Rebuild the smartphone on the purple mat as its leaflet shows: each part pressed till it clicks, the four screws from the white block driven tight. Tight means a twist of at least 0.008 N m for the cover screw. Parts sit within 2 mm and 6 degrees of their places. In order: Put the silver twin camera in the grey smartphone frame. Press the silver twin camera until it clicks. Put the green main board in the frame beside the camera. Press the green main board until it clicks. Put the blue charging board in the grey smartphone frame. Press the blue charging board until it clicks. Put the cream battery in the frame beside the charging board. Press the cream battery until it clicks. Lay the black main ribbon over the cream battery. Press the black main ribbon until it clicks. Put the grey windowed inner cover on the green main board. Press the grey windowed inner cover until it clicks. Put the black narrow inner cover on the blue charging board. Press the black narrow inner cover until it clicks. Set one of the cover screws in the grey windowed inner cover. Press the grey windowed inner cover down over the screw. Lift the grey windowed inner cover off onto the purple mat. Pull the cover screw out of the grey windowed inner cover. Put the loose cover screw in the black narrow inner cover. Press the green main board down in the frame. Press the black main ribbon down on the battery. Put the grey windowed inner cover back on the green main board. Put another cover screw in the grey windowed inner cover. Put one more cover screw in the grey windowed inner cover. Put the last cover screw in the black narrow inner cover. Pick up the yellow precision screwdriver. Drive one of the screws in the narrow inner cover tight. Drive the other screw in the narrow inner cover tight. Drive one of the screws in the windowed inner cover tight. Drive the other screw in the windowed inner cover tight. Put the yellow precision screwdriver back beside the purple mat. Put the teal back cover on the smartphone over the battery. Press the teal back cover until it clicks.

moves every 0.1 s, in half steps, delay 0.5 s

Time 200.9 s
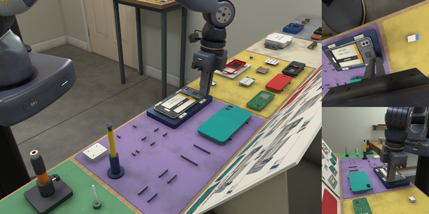C534 R532606431490599489564515576008e471495428

R499494498
R501492497
R501494496
R501498496
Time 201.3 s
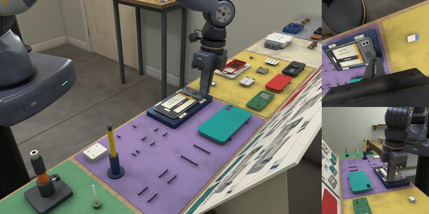C534 R532605431490599489564515576008e471495428

hold
hold
hold
hold
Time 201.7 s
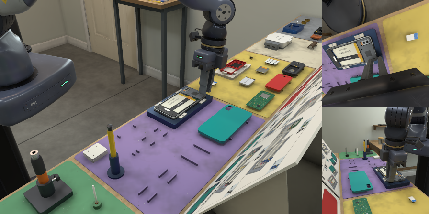C534 R532604430491599489564515575017e471495428

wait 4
R496500501
R494504502
R494506502502500499497
R494504500
R496502499
R497500499
hold
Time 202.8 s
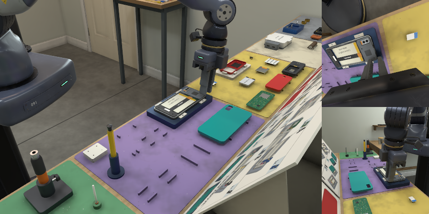C534 R532605430491599489564515575017e471495428

hold
hold
hold
hold
